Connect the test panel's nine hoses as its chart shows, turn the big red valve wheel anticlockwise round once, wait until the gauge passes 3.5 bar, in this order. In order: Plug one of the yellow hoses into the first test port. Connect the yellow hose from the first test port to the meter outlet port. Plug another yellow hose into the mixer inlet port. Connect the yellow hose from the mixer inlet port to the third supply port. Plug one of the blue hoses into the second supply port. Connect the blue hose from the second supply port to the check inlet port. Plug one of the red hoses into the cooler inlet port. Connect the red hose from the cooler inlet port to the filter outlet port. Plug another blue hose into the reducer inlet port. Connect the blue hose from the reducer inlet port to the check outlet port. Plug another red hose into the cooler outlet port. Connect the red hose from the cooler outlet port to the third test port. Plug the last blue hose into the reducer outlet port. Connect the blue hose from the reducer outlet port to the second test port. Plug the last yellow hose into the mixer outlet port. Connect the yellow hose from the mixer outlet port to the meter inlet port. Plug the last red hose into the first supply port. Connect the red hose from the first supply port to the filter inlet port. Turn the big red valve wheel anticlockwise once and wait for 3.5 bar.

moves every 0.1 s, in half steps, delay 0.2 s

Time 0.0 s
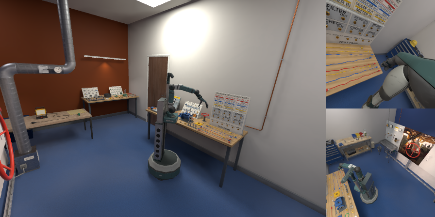C517 R652634721500600501597500476096t515488623i521606624m504606625e537572745

hold
Rm500498500
Ri498500500m500481499
Ri496500500m500456485
Ri495500500m501444462
Rm502458456
Ri498500500m502481468
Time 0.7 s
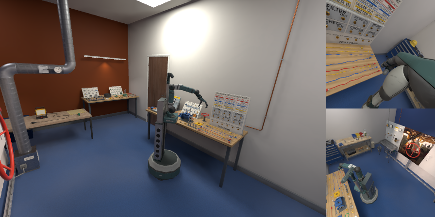C517 R652634721500600501597500476087t515488623i518605624m504574618e537572745

hold
Rm501498493
Rm500500495
R500498500
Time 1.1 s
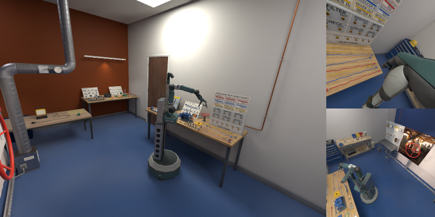C517 R652634721500600501597500476072t515488623i516605624m506544579e537572745

R500490500e500490500
R500478500e500478500
R500470500e500468500
R500462500e500462500
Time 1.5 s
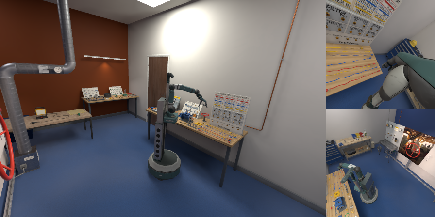C517 R652632721500600501597500476072t515488623i516605624m506544574e537570745

R500454500e500458500
R500446500e499458501
R499452499e500460500
R500460500e500460500
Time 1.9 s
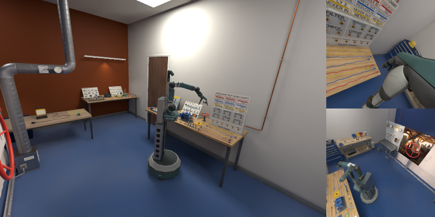C517 R652623721500600501597500476072t515488623i516605624m506544574e537564745

R500460500e500460500
R500462500e500460500
R500462500e500460500
R500462500e500460500
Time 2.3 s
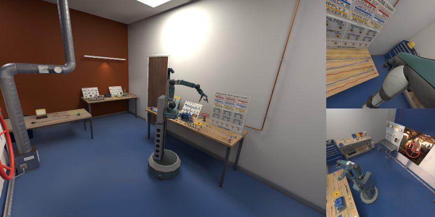C517 R652613721500600501597500476072t515488623i516605624m506544574e537555745

R500460500e500460500
R500460500e500460500
R500458500e500460500
R500462500e500460500
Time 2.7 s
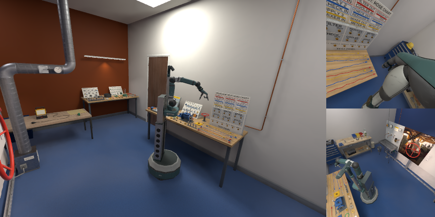C517 R652605721500600501597500476072t515488623i516605624m506544574e537546745

R500462500e500460500
R500460500e500460500
R500458500e500460500
R500460500e500460500
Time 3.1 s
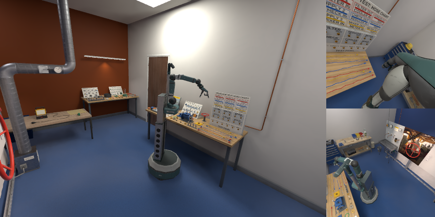C517 R652596721500600501597500476072t515488623i516605624m506544574e537537745

R500460500e500460500
R500462500e500460500
R499462499e500460500
R499462499e500460500
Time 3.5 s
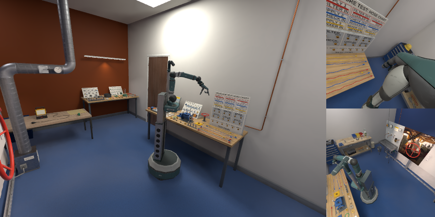C517 R652586721500600501597500476072t515488623i516605624m506544574e537526745

R500464500e500460500
R500470500e503460500
R500480500e503470500
R500490500e500486500
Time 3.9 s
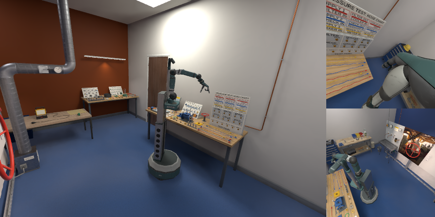C517 R652579721500600501597500476072t515488623i516605624m506544574e537520745

hold
hold
R500500517499494501500t500508501i499493501
R498504537499488501500t500512501i499489501
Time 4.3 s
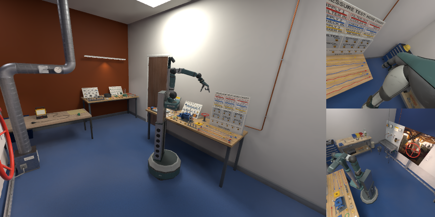C517 R652577721500600501597500476072t515488623i516605624m506544574e537516745

R497510558499482504500t500514501i500486501
R497512578499478504500t500513500i500487500
R497516598499470507500t500513500i500487500
R498518615497464509500t500513500i500487500
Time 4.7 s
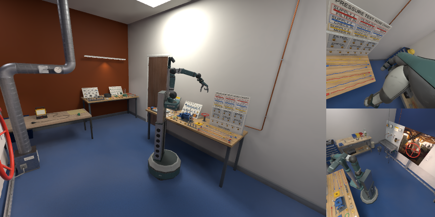C517 R651579730498600499599502486052t515501624i515592625m506544574e536516744

R497518625496462507500t500513500i500487500
R495520629497462506500t500511500i500488500
R492520629497462506500t500509500i500489500
R490520629496462507500t500508500i500495500
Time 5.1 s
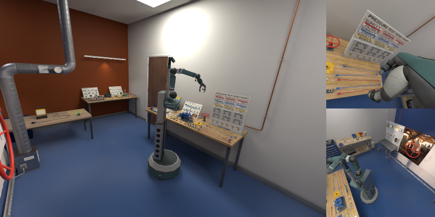C517 R650583753494600495599507513029t515516624i515576625m506544574e537516743

R480520628496462507500t500502500i500496500
R470520626497462506500t500503500
R455520624496462504500t500502499i500496499
R444520618494462506500t501515496i502485496m500500498
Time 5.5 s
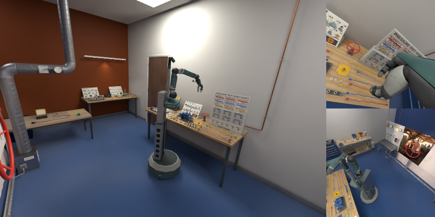C517 R647588779491599489591513540018t515523624i515569625m506544574e543515744

R435520613494462506500t500506499i500495499m500500499
R430520610496462504500t501514496i502487496m500500497
R426520609496462504500t499494502i498508502m500500501
R425520606494464506500i499508502
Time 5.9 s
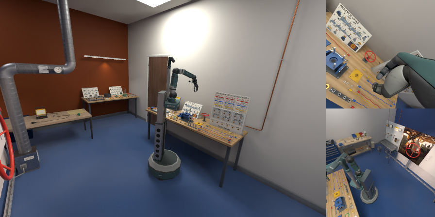C517 R636592802492598481575518563004t516533622i516559623m506544573e546516745

R428520603494464506500
R431520597494466503500t500496501
R438516585496472501500
R446512567497478503500
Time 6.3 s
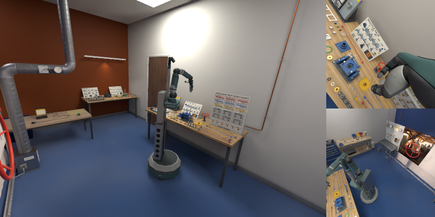C517 R621596822495597475555524580012t515528624i516566625m506544574e549516750

R461508549499484501500
R474506533499490501500
R485502519
R492500509500498500500
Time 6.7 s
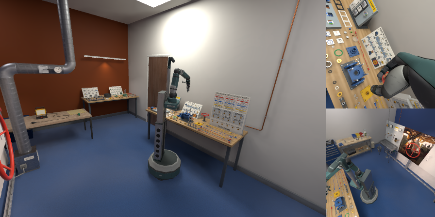C517 R612599834498596471541527587013t515527624i516566625m506544574e552517755

hold
hold
R510510493504502496500
R520520486508504491500
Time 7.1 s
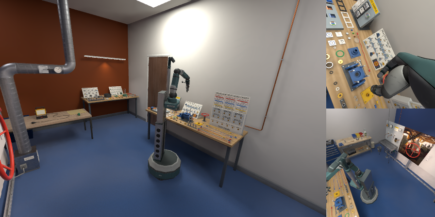C517 R611599836498596471540527588013t515527624i516566625m506544574e552517756

R532532475513506487500
R543544470517508483500
R556560459519510477500
R566570452522510471500
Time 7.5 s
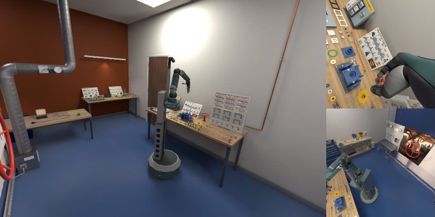C517 R616604833504598478545518588013t515527624i516566625m506544574e551517754

R571576449523512467500
R574578446522512466500
R573576448519512466500
R568572452516512466500
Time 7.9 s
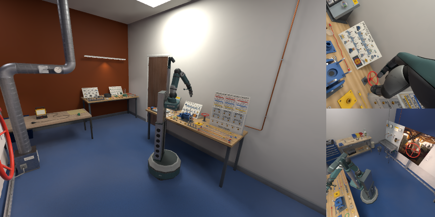C517 R633622823526596495554490584013t515527624i516566625m506544574e555517755

R559562457514510469500
R546550464511508474500
R533536474507506481500
R524526481504504487500
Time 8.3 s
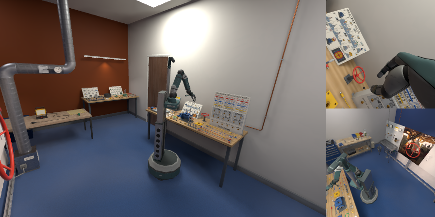C517 R646635815546589502555469577013t515527624i516566625m506544574e569522762

R513514490
hold
hold
hold
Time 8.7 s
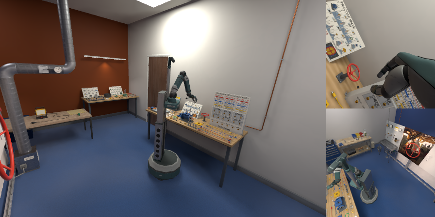C517 R649638813551586503555465576013t515527624i516566625m506544574e574524764

hold
B500500499
B504500493
B512500481
R504500496 B520499468
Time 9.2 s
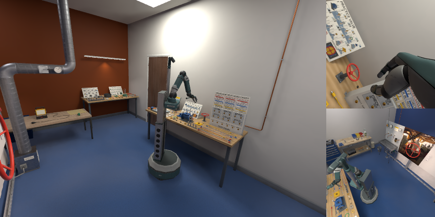C517 R650638812551586503555465576013t515527624i516566625m506544574e574524764

R507502496500500500500 B528499455
R503502497 B534498446
R501500499 B539498437
B543497431
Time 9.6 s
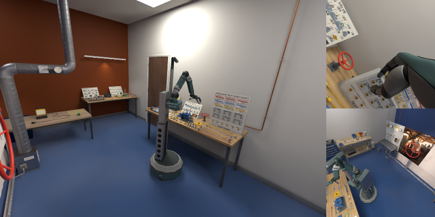C517 R666638795552586497563465569013t515527624i516566625m506544574e583524757

R500500497 B546497427
R501500496 B546497426
B545497428
B543497431
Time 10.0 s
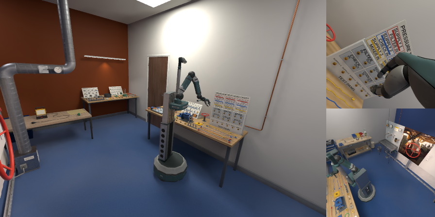C517 R691638758550586486576465554013t515527624i516566625m506544574e601524739

B539498438
B534498447
B527499457
R497498503 B519499469
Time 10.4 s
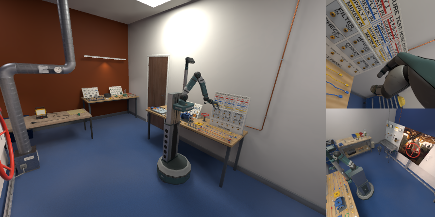C517 R707638719546586476586465538013t515527624i516566625m506544574e616524717

B511499482
R497498506 B506499497
B510500514
B521500532
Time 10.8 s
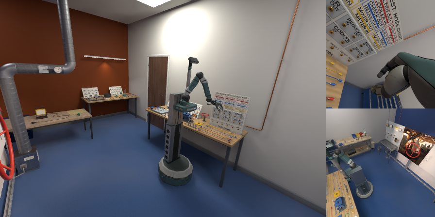C517 R711638702544586473588465531013t515527624i516566625m506544574e621524706

B533501548
R506504494 B541502560
R503502500 B544502565
B543502562
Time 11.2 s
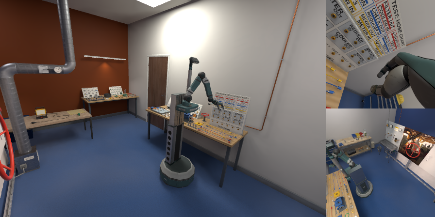C517 R719638709547586478584464540013t515527624i516566625m506544574e628524704

B537502554
B527501540
B514500521
R496498501
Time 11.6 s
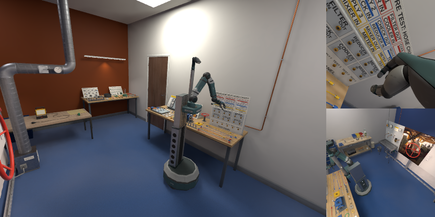C517 R732638723550586487576465555013t515527624i516566625m506544574e645524701

hold
hold
hold
hold
